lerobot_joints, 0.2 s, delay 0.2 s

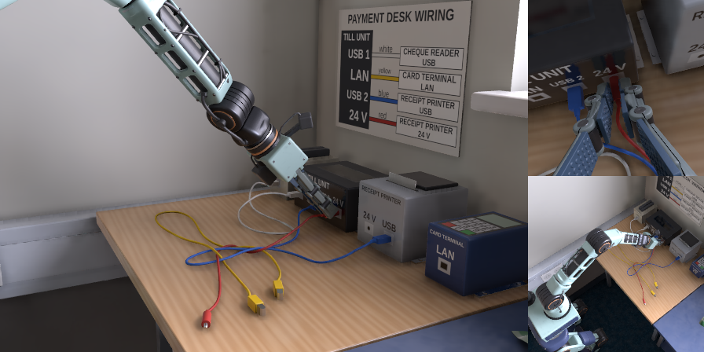R joints 1 53 5 86 59 -5 -61, 785 34 51, 69 2 -73, 2 -100 0, 11. Torso joints 330. Camera 245 -866 372, 40 88 -24, 91 -42 0
{"j1.pos": 0.5, "j2.pos": 53.2, "j3.pos": 5.2, "j4.pos": 85.8, "j5.pos": 58.9, "j6.pos": -4.6, "j7.pos": -60.7, "grip.pos": 8, "t1.pos": 329.7}

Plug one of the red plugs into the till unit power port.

{"j1.pos": 1.9, "j2.pos": 54.1, "j3.pos": 7.3, "j4.pos": 84.6, "j5.pos": 57.4, "j6.pos": -6.1, "j7.pos": -60.6, "grip.pos": 0, "t1.pos": 329.7}
